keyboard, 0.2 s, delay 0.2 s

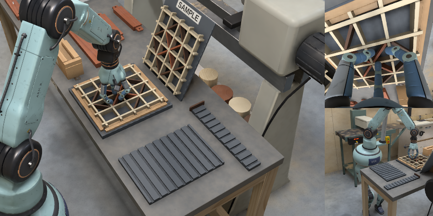R -178 1036 1092, 3 100 1, -97 3 23, 32, tips 0 -19 147, 23 12 149, -24 11 149. Base. Camera 1092, 0 71 70, 100 1 0

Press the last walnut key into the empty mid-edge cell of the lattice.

> d33 r3 s18 e5 x10 index -4 -3 -2 middle 5 -3 -2
